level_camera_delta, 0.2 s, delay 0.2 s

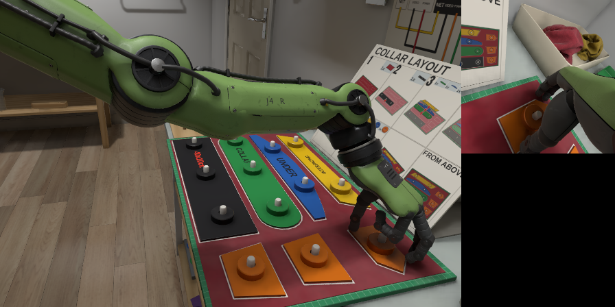R 260 363 430, 0 100 0, 74 0 -67, 79, tips 15 0 125, 24 94 126, 7 94 126, -10 41 63. Base. Camera 397, 2 45 89, 100 -3 0

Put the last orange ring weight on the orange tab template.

R500486501500504500501t500499500i500500500m500501500r500500502 B500500500
